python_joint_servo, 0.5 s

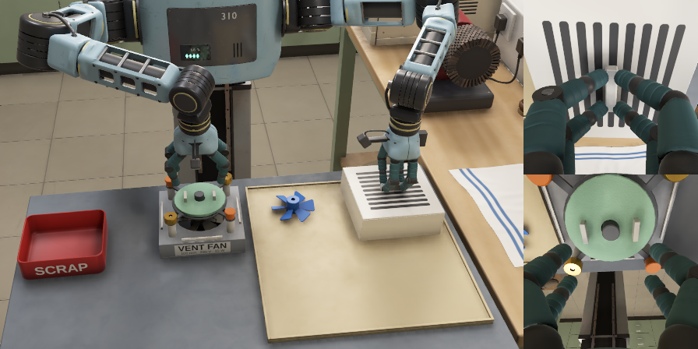R joints 109 25 -106 95 -63 85 -22, 424 -58 132, -20 1 -98, -5 -100 0, 73, tips 19 -44 131, 19 45 131, -19 45 131, -19 -45 131. L joints 119 69 -124 105 -81 80 -146, 455 343 91, 0 -3 -100, -100 -3 0, 4, tips 19 11 129, 19 -10 130, -19 -10 130, -19 10 130. Torso joints 683. Base. Camera 1542 -82 977, -79 11 -61, 13 99 0
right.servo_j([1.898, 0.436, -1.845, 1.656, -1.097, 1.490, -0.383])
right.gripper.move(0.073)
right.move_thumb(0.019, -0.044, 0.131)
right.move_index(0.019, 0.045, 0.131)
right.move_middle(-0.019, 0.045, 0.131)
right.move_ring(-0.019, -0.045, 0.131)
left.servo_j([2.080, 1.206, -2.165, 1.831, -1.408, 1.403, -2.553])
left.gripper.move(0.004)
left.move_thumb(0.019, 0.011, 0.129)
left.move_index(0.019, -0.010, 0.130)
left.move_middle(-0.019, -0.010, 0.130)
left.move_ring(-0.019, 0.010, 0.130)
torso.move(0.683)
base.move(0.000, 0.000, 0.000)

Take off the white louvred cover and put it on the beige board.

right.servo_j([1.897, 0.435, -1.846, 1.654, -1.097, 1.490, -0.383])
right.move_thumb(0.019, -0.045, 0.131)
left.servo_j([2.062, 1.207, -2.170, 1.833, -1.422, 1.383, -2.551])
left.gripper.move(0.000)
left.move_thumb(0.019, -0.025, 0.102)
left.move_index(0.019, 0.037, 0.078)
left.move_middle(-0.019, 0.037, 0.080)
left.move_ring(-0.019, -0.037, 0.079)
